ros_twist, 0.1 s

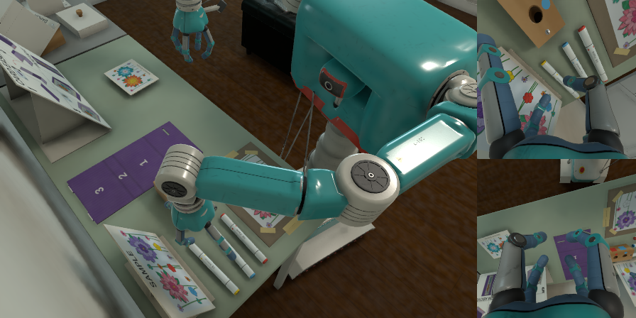R 411 -262 231, 1 1 -100, 70 71 1, 44, tips 0 -29 123, 29 0 123, 0 29 123, -29 0 123. L 602 154 104, -3 7 -100, -93 -36 1, 32, tips 0 23 123, 96 0 109, 0 -23 123, -95 0 110. Base. Camera 679 428 740, -31 -51 -80, -87 49 3

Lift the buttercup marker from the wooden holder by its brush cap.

right_twist: {linear: {x: 0.000, y: 0.000, z: 0.000}, angular: {x: 0.00, y: 0.00, z: 0.00}}
right_gripper: {position: 0.044}
right_thumb: {thumb_x: 0.000, thumb_y: 0.000, thumb_z: 0.000}
right_index: {index_x: 0.000, index_y: 0.000, index_z: 0.000}
right_middle: {middle_x: 0.000, middle_y: 0.000, middle_z: 0.000}
right_ring: {ring_x: 0.000, ring_y: 0.000, ring_z: 0.000}
left_twist: {linear: {x: 0.030, y: -0.015, z: -0.019}, angular: {x: 0.05, y: -0.04, z: -0.14}}
left_gripper: {position: 0.032}
left_thumb: {thumb_x: 0.000, thumb_y: 0.000, thumb_z: 0.000}
left_index: {index_x: 0.000, index_y: 0.000, index_z: 0.000}
left_middle: {middle_x: 0.000, middle_y: 0.000, middle_z: 0.000}
left_ring: {ring_x: 0.000, ring_y: 0.000, ring_z: 0.000}
cmd_vel: {linear: {x: 0.000, y: 0.000}, angular: {z: 0.00}}
